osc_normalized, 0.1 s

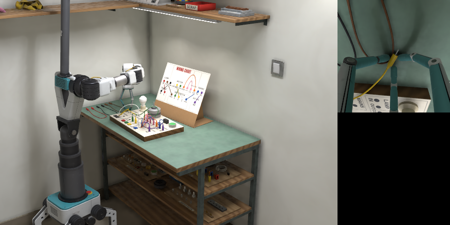R 585 104 835, -15 -16 -98, 75 -66 0, 22, tips 0 -17 199, 15 9 199, -15 9 199. Base. Camera -1406 -2328 1935, 66 67 -34, 71 -70 0

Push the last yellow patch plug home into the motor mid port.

[0.000, 0.000, 0.000, 0.000, 0.000, 0.000, 0.75, 0.000, 0.000, 0.000, 0.000, 0.000, 0.000, 0.000, 0.000, 0.000, 0.000, 0.000, 0.000]
